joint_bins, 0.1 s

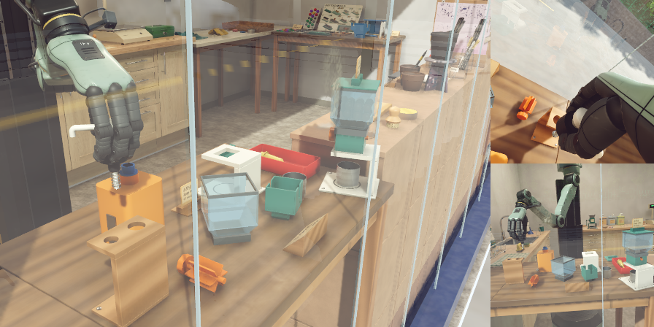R joints 48 30 98 15 -94 -20, 555 -424 246, 0 -1 -100, 92 -38 1, 35, tips 20 30 148, 28 84 150, 5 83 150, -16 77 145. Torso joints 821. Camera 1003 -984 490, -35 86 -37, 92 38 1

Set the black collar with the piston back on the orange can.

128 121 141 133 121 124 44 128 128 128 128 128 128 128 128 128 128 128 128 128
